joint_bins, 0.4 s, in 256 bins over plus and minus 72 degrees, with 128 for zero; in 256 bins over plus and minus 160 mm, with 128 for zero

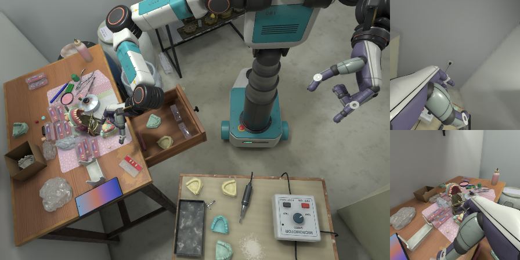R joints -3 76 -1 120 23 -108 166, 409 -569 869, 55 -41 -73, -62 -78 -3, 65, tips 15 -10 122, 16 103 119, 6 37 87, -9 31 79, -18 32 71. L joints 77 42 -44 144 45 -93 138, 466 36 1129, 41 -81 -42, -85 -51 13, 41, tips 15 -7 122, 15 -88 122, 7 -37 86, -9 -31 79, -18 -32 70. Torso joints 317. Camera 758 -163 1573, -45 -14 -88, -7 99 -12

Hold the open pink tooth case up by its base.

156 120 100 125 124 124 125 178 128 128 128 128 128 128 128 128 128 128 128 128 128 128 128 128 128 128 128 128 128 128 111 128 128 128 128 128 128 128 128 128 128 128 128 128 128 128 127
